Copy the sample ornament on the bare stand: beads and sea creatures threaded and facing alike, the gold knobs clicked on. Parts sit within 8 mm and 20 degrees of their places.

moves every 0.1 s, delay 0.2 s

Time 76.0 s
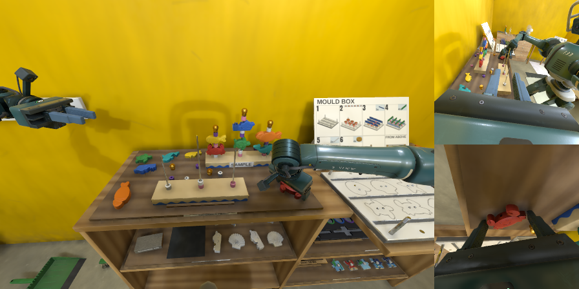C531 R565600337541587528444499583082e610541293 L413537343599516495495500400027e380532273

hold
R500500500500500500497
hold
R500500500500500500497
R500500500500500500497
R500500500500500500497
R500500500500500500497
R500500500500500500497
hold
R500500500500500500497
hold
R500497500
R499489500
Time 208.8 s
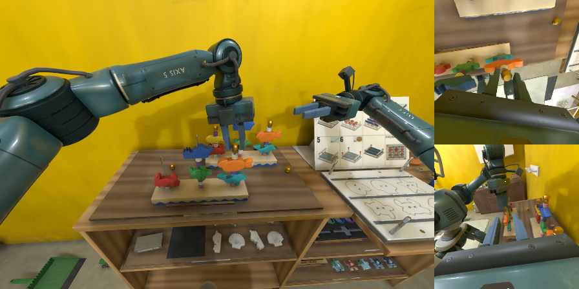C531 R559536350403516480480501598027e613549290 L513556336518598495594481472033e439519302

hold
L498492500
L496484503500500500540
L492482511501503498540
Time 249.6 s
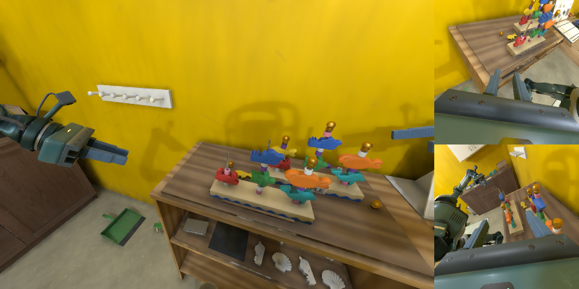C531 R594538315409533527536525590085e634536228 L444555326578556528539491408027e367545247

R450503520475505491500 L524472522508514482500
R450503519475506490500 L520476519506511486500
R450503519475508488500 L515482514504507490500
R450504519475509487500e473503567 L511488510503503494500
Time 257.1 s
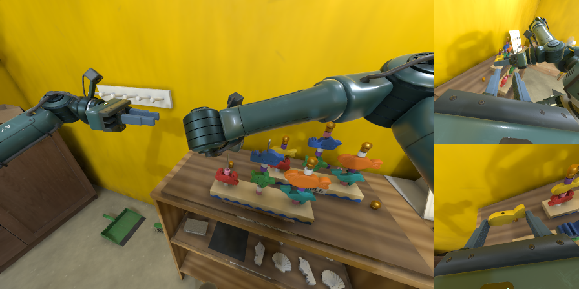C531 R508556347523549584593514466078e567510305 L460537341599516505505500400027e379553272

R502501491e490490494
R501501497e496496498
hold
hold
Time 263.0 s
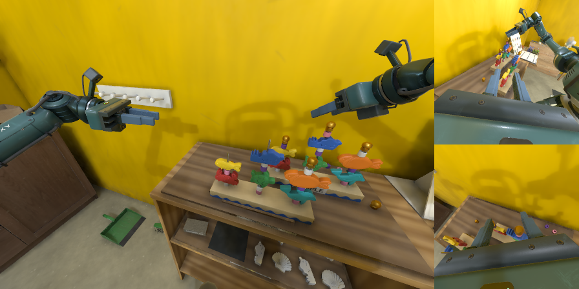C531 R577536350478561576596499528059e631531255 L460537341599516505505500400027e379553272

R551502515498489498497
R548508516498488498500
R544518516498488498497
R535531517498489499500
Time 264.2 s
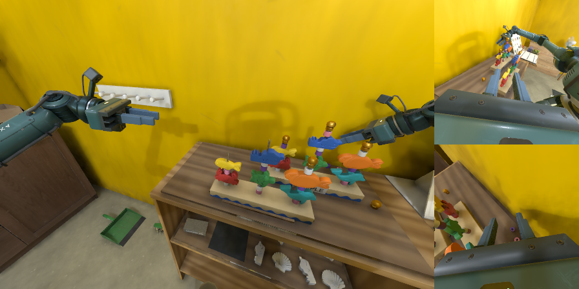C531 R614568367453568557577500564041e630536263 L460537341599516505505500400027e379553272

R501503501500500500497
hold
R500500500500500500497
R500500500
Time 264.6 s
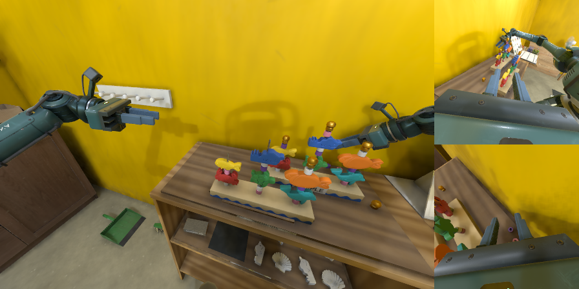C531 R614574369452568556576500565035e629537264 L460537341599516505505500400027e379552272

hold
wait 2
R500505500
R499511499
R499515499499499500500
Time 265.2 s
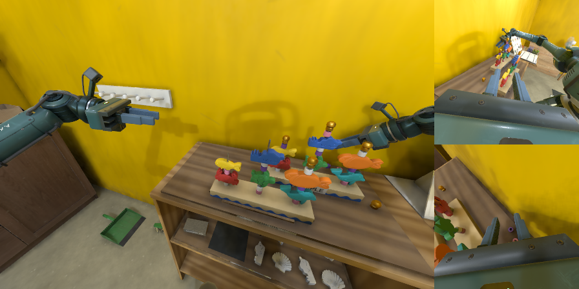C531 R614574369452568556576500565032e629537264 L460537341599516505505500400027e379553272

R500515500
R500517500
R500519500
R500517500
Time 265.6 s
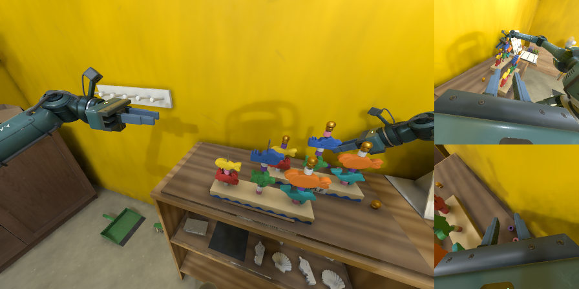C531 R614579369452568555575500566032e629539265 L460537341599516505505500400027e379552272

R500513500
R500507500
R500504500
hold
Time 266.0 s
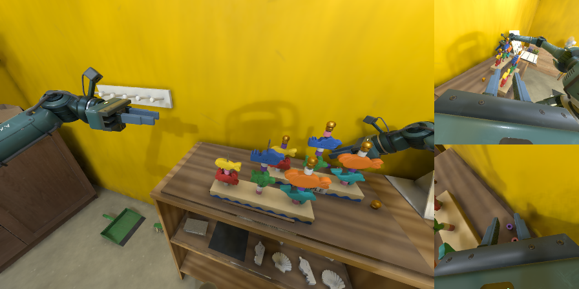C531 R614586369452568555575501566032e629541265 L460537341599516505505500400027e379552272

hold
hold
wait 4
R500508500
R500516500501500500500
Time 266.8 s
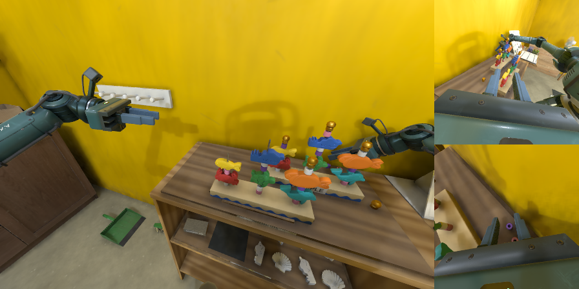C531 R614587369452568555575500566032e629541265 L460537341599516505505500400027e379552272

R500522500
R500522500
R500518500
R500512500
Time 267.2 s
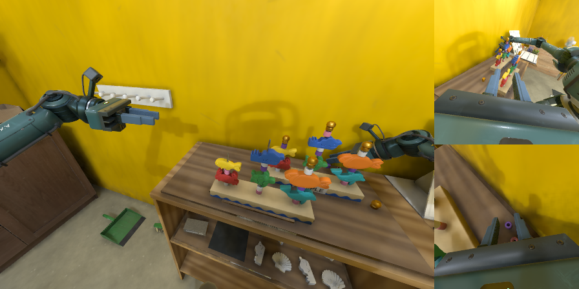C531 R614591369452568555575500566032e629542265 L460537341599516505505500400027e379552272

R499507500
hold
R500501500
R500500500500500500497
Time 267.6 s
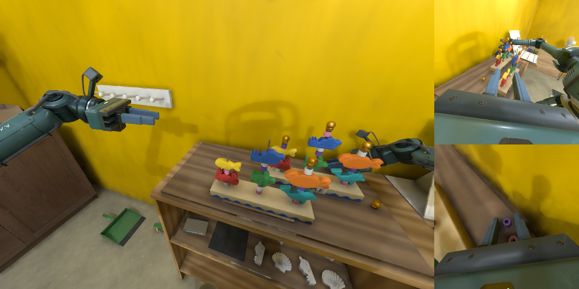C531 R614598369452568555575500566032e629544266 L460537341599516505505500400027e379552272

hold
R500500500500500500497
hold
R500500500500500500497
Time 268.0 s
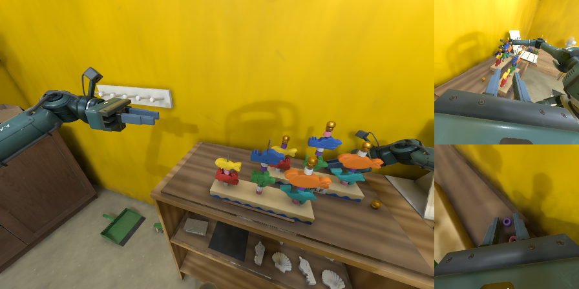C531 R614599369452568555575500566029e629544266 L460537341599516505505500400027e379552272

hold
R500500500500500500497
hold
R500500500500500500497
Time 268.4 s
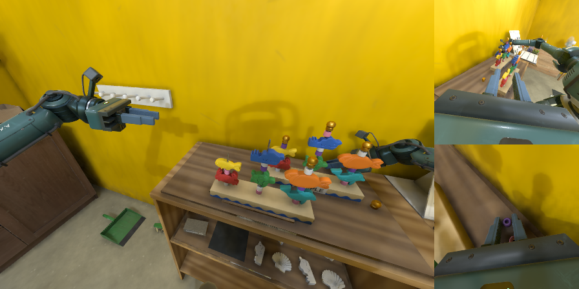C531 R614599369452568555575500566023e629544266 L460537341599516505505500400027e379552272

hold
R500500500500500500497
hold
R500500500500500500497
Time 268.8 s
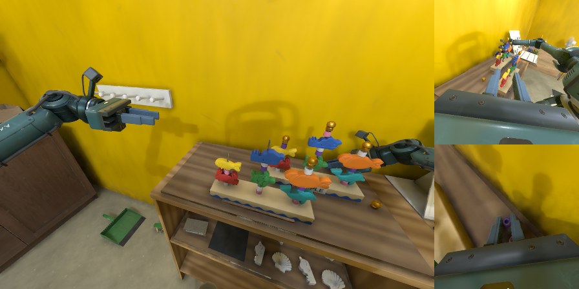C531 R614599369452568555575500566017e629544266 L460537341599516505505500400027e379552272

hold
R500500500500500500497
R500500500500500500497
hold
R500498500500500500497
R500491500
R500482500e500492497
R500473500
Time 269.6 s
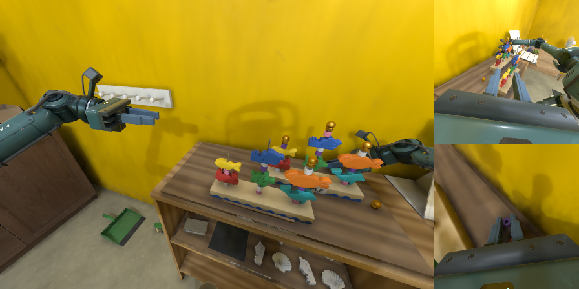C531 R614598368452568555575500566016e629544266 L460537341599516505505500400027e379552272

R500467499
R500465499
R500465499
R500464499
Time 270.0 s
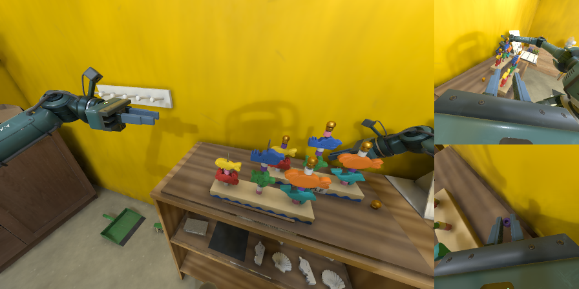C531 R614586368452568555575500566016e629541265 L460537341599516505505500400027e379552272

R499462497500501500500
R499457494499503499500
R498452491499505499500
R497447490498506500500
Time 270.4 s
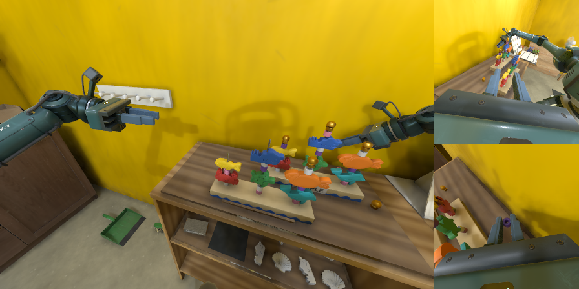C531 R613571367453568556576500565016e630538263 L460537341599516505505500400027e379552272

R497446489498507500500e500486495
R494446489498508499500e499484496
R490449488498509499500e498484497
R479455488498511499500e498487496
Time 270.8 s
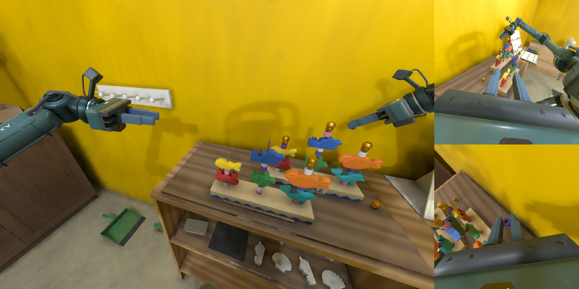C531 R612549363459570558582500557016e630534260 L460537341599516505505500400027e379553272

R468464488498512499500e498488496
R457477488499512499500
R451489489499512500500
R447496491499512500500
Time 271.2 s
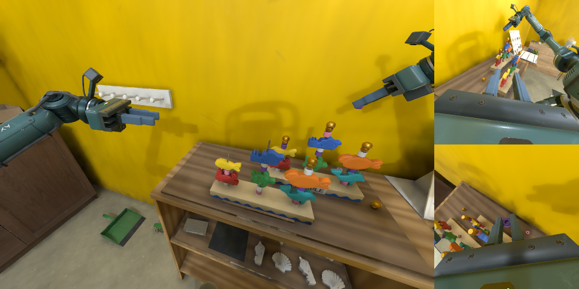C531 R602532358470572562590500544016e629527259 L460537341599516505505500400027e379553272

R447499491499512500500
R447501491499512500500e489479510
R447500491499512500500
R447500490500512500500
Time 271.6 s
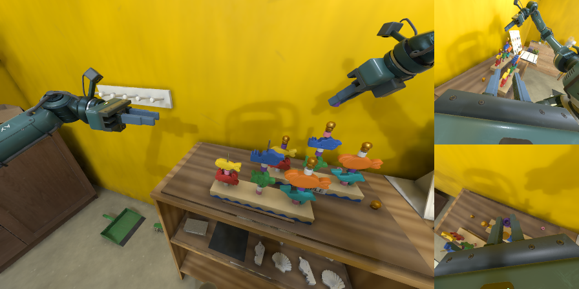C531 R583530354480573566596499529016e627523261 L460537341599516505505500400027e379553272

R446500490500512500500
R447500490500512501500e472467520
R447500491500511501500e466465520
R447500490501511500500e461466520
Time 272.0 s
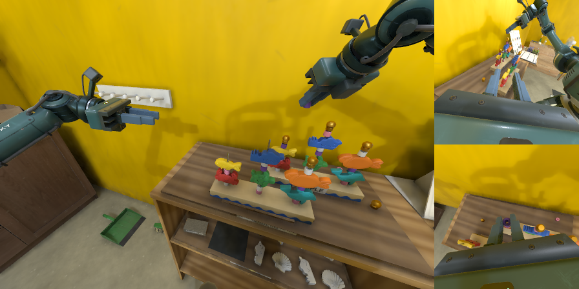C531 R558530350494573568599499510016e620511267 L460536341599516505505500400027e379552272

R447500490502511500500e455467520
R446500490502511500500e451469519
R447501490501510501500e447473517
R448507490501510501500
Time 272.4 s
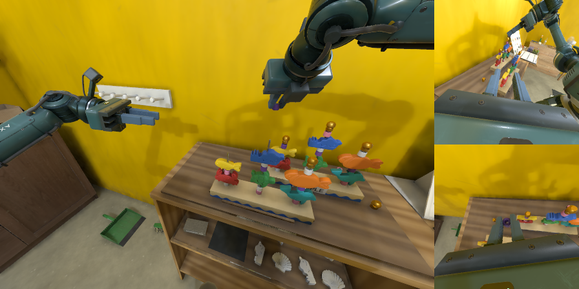C531 R536530346505572569600499494016e604497276 L460537341599516505505500400027e379553272

R451514491502511500500
R461528493503511500500
R472541495503510500500
R487546498502507500500
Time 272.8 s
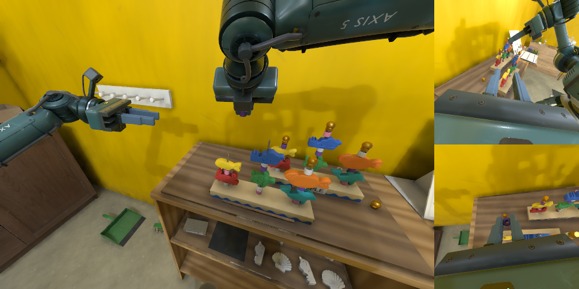C531 R515534342516570569598499478016e581488283 L460537341599516505505500400027e379553272

R496543500501505500500e482507512
R500533500501503501500
R500522500
R500511500500501500500
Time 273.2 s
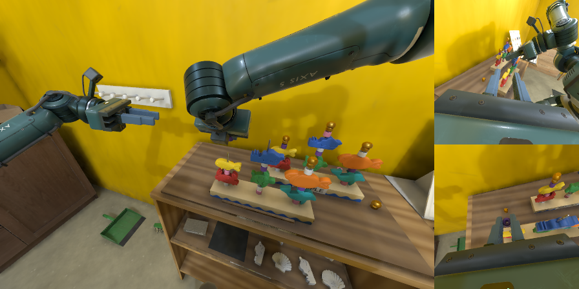C531 R510552341523569569595499469016e567489289 L460537341599516505505500400027e379553272

hold
hold
hold
hold
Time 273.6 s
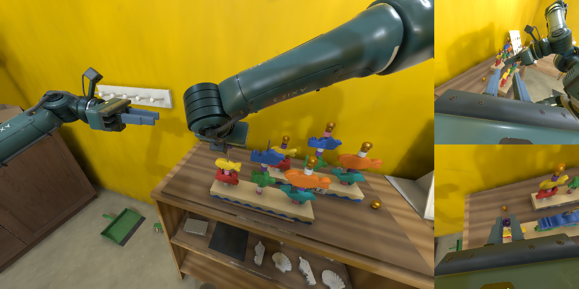C531 R510556341524568569595500467016e565491291 L460537341599516505505500400027e379553272

R500500500
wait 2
R500501499
R499502497
R498502496
R497502495
R498503495
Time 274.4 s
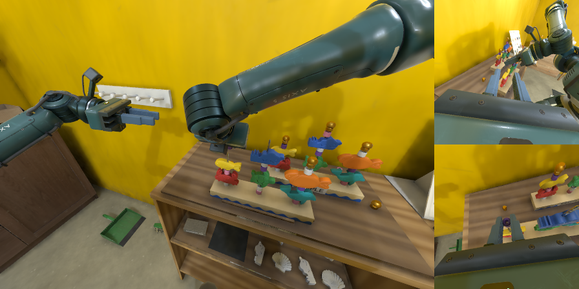C531 R510557340524568569595500467016e565491291 L460537341599516505505500400027e379553272

R499505497
R499506498
R499506499
R499506499
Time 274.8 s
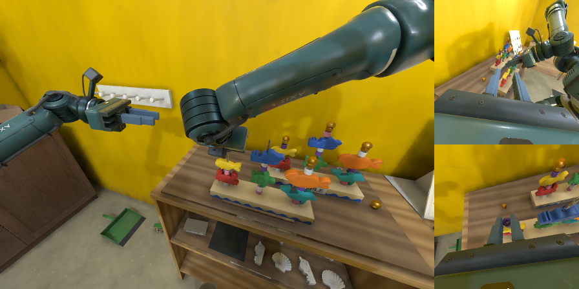C531 R509558338524568569595500467016e564491291 L460537341599516505505500400027e379553272

R500506499
R500506500
R500505500
R500504500
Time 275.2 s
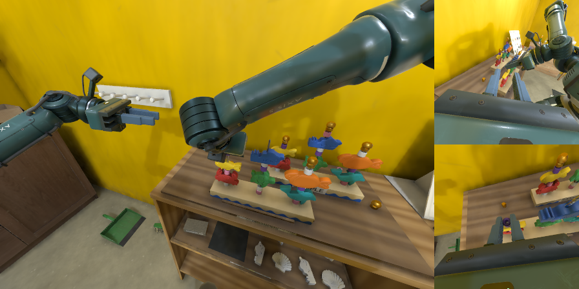C531 R509561338524568569595500467016e563491292 L460537341599516505505500400027e379553272

hold
hold
hold
R500505500
R500509501501500501500
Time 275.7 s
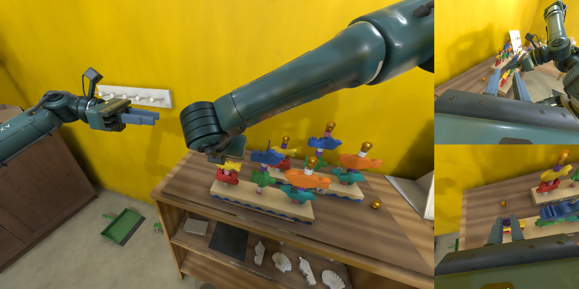C531 R509562338524568569595500467016e563492292 L460537341599516505505500400027e379553272

R500510501
R500508500500500500511
hold
R500502500
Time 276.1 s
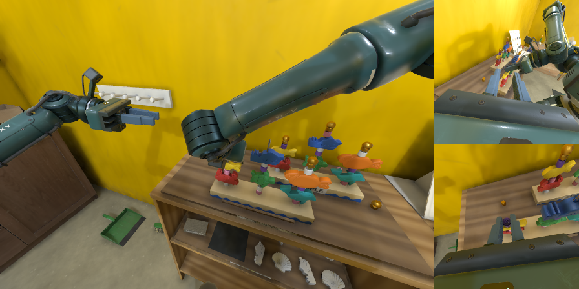C531 R509565338524568569595501467016e562493293 L460537341599516505505500400027e379553272

hold
hold
hold
R497494494 L506505503498499502509
R495488487 L514511506496498505500
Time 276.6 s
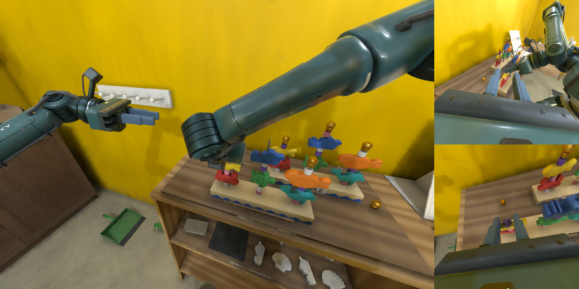C531 R509566338524568569595500467027e562494294 L460537341599516505505500400027e379553272

R493480483500499500500 L523519510494497509500
R493475481500497501500 L528524514491495513500e511487516
R492466481499493502500 L534530518487492518500
R493459481499488503500e523485479 L537534520485489523500
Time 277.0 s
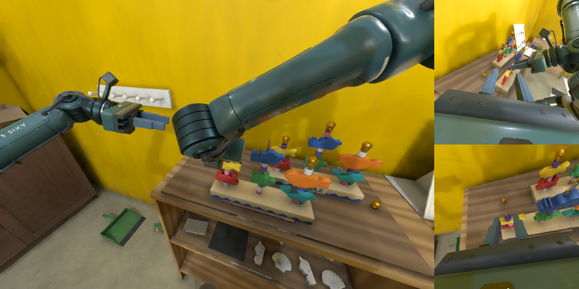C531 R507561334523568569595500468027e561491292 L465541343597523507508495400036e381552275

R501456481499482504500 L538536520484486525500
R513459482499477505500 L536535519484484526500
R530473488500475505500 L535534519484482526500
R543488495501475505500 L534534519485481526500
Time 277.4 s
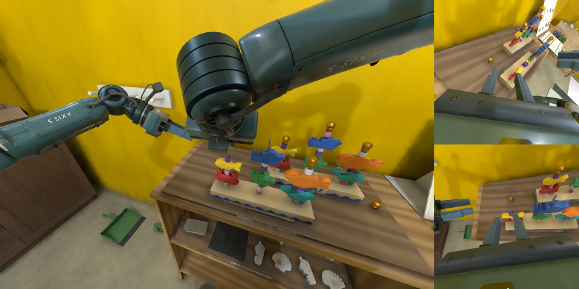C531 R506543324505570572599505489027e572486284 L482557352582556512529478407036e390542286

R549498498503475505500 L534533519488479526500
R551500498504476506500 L534533519490478526500
R550500498504476506500e571572453 L534532519492478524500
R549500498505476506500 L533531519493480522500
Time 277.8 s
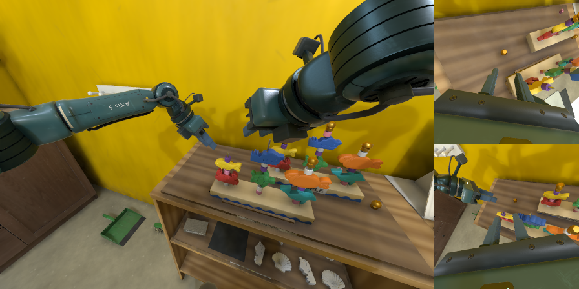C531 R523538322473567570596512525027e607500275 L497571360550585517562478424036e410529298

R549499497507476506500 L530528517495483518500
R551499497508476506500 L528524514497486513500
R552499497509476507500 L522518510499491509500
R551499496510476508500 L515513507500495505500
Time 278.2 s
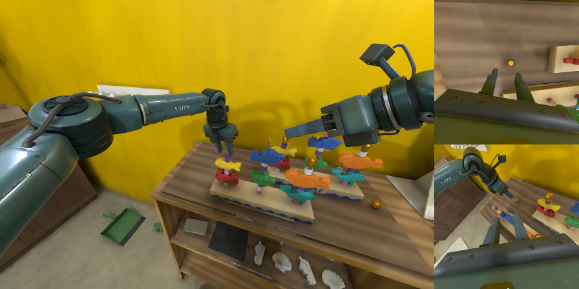C531 R543538320445557560580517557027e631531254 L510583368518597518583494445036e442526305

R551498495511477508500 L508507504500497503500
R551498495512479508500e498524481
R551498495512481508500
R551498495511482508500
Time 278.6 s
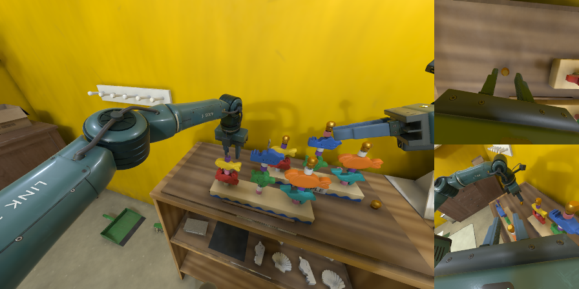C531 R565537319421542545555516582027e635550236 L515587370510598518588500452036e459531304

R551498496510483507500
R551498496510485507500
R547499496508488506500
R541500497507491505500
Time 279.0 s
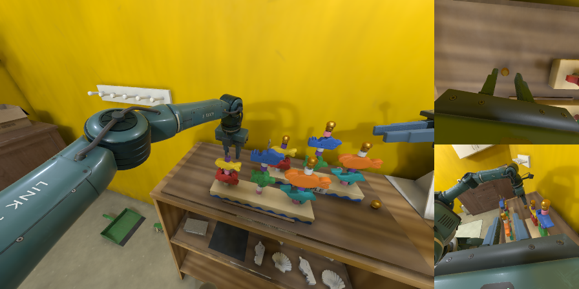C531 R584536317409527531534508594027e634554233 L515587370510598518588500452036e460531304

R530499498505494503500
R520500499503496502500
R510500500
hold
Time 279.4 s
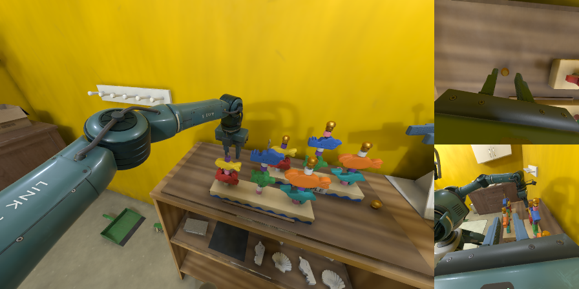C531 R603536316403516520520500598027e635551237 L515587370510598518588500452036e460531304

hold
hold
hold
hold
L500508500
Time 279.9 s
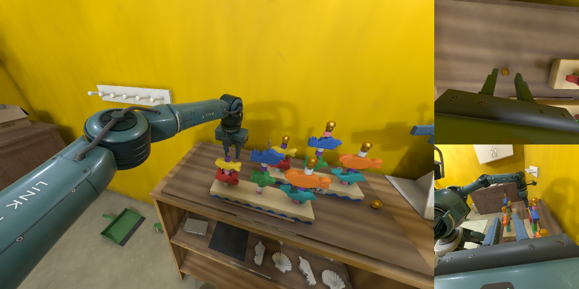C531 R604536316403515519519500598027e635550238 L515587370510598518588500452036e460531304

L499516499500500499500
R500500500 L499522499
L499522500
L500518500
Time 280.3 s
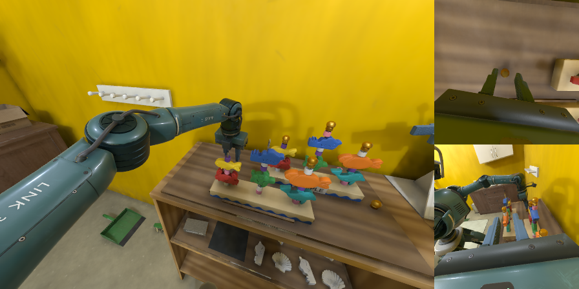C531 R604536316403515519519500598027e635549238 L515592370511598518588499452036e459532304

L500512500
L500507500
hold
L500501500
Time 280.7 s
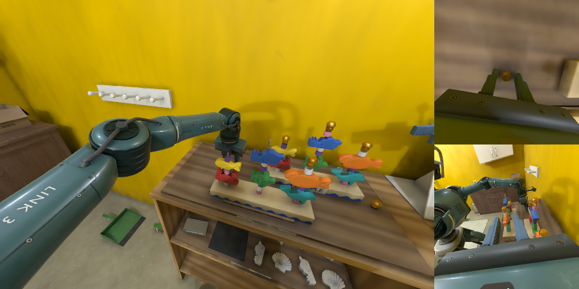C531 R604536316403515519519500598027e635549238 L515598370511598518588499452036e458536305

L500500500500501500464
hold
L500500500500500500500
hold
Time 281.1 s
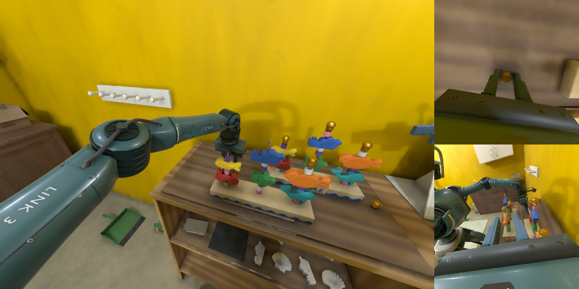C531 R604536316403515519519500598027e635550238 L515599370511598518587499451026e458536305

hold
hold
L500492500
L500483499
L499472495
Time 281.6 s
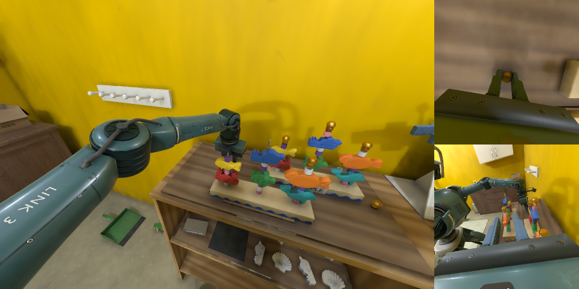C531 R604536316403515519519500598027e635550238 L515599370511598518587499451021e458536305

L498466490
L497458486
L496454483e486467494
L496452481
